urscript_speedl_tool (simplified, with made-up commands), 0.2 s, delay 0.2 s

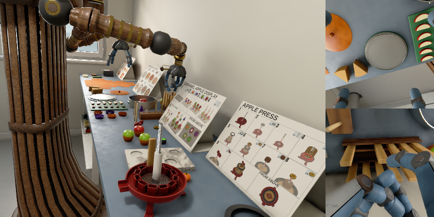R 102 306 1536, -6 99 13, 39 -10 91, 0, tips 0 34 121, 30 0 179, 0 30 179, 18 0 148. L -320 193 1824, 0 100 0, 72 0 -69, 195, tips 0 110 179, 110 0 179, 0 -110 179, -110 0 179. Base. Camera 479, 3 28 96, 100 -9 0

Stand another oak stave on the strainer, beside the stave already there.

right: speedl(in_tool([-0.010, -0.009, 0.088, -0.03, 0.00, 0.00]), a=5)
right: rq_move(255)
right: set_thumb([0.000, 0.001, 0.005])
right: set_index([0.000, 0.000, 0.000])
right: set_middle([0.000, 0.000, 0.000])
right: set_ring([0.000, 0.000, 0.000])
left: speedl(in_tool([0.000, 0.000, 0.000, 0.00, 0.00, 0.00]), a=5)
left: rq_move(0)
left: set_thumb([0.000, 0.000, 0.000])
left: set_index([0.000, 0.000, 0.000])
left: set_middle([0.000, 0.000, 0.000])
left: set_ring([0.000, 0.000, 0.000])
set_base([0.000, 0.000, 0.00])
